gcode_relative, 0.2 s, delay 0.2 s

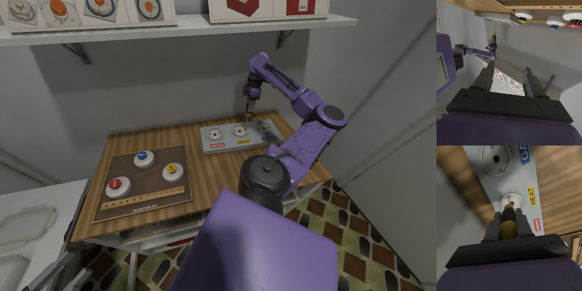R 236 -706 211, 1 -1 -100, -49 87 -1, 30. L 396 81 194, 0 -100 -6, 100 0 -1, 60. Base. Head -62 49. Camera 86 -69 647, 30 -58 -76, -89 -46 0

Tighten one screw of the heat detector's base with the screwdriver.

T1 G91 G1 X0.5 Y1.6 Z-0.1 A-0.1 B0.2 C-22.2 S20.5
